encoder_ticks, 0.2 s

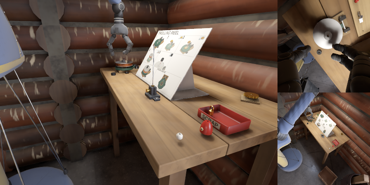R joints 125 -6 -128 100 -43 28 -129, 679 188 970, -1 0 -100, 81 -58 -1, 66, tips 0 -53 177, 15 39 168, -15 34 162. Torso joints 667. Base. Camera 404 -792 1083, 36 86 -36, 92 -38 0
3473,1985,589,3186,1553,2371,579,66,0,-53,177,15,39,168,-15,34,162,667,0,0,2048

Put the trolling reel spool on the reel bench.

3465,1971,581,3160,1556,2376,561,51,0,-41,166,15,32,160,-15,32,160,667,0,0,2048
